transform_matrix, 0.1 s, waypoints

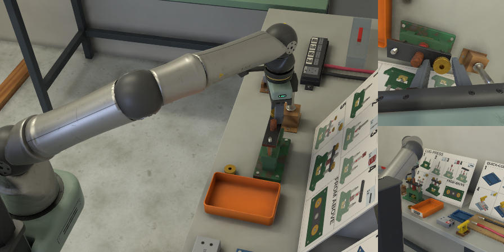R 365 -554 134, 0 0 -100, 94 35 0, 38. Base. Camera -672 -725 1132, 66 26 -70, 29 -95 -8
matrix: -0.348 0.937 0.002 0.365 0.937 0.348 0.001 -0.554 0.001 0.002 -1.000 0.134; gripper: 0.038
base: 0.000 0.000 0.000

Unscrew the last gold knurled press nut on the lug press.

matrix: 0.311 0.950 0.002 0.366 0.950 -0.311 0.000 -0.554 0.000 0.002 -1.000 0.134
